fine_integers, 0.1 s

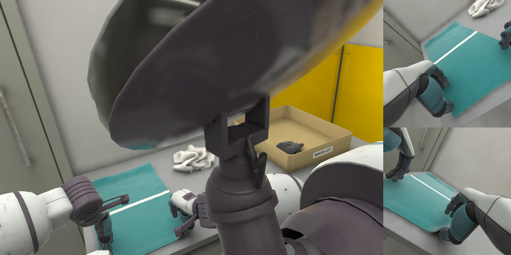R 602 -76 37, 30 3 -95, 95 5 30, 46, tips 22 24 153, 30 91 154, 6 91 154. L 614 159 43, -20 1 -98, -98 4 20, 46, tips 21 -25 153, 30 -91 154, 6 -91 154. Base. Camera -56 130 704, 83 -34 -44, -42 -91 -8
60226,-7619,3729,20092,21160,3422,4626,2153,2411,15305,2982,9104,15410,599,9050,15421,61367,15948,4302,20718,-21584,-2169,4640,2121,-2452,15282,2989,-9145,15385,595,-9121,15394,0,0,0

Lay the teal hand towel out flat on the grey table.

60058,-7629,3726,20097,21155,3411,4597,2164,2471,15313,3004,9167,15399,602,9145,15417,61039,15938,4304,20711,-21579,-2179,4578,2119,-2506,15301,2975,-9067,15432,566,-9160,15397,-1,5,1
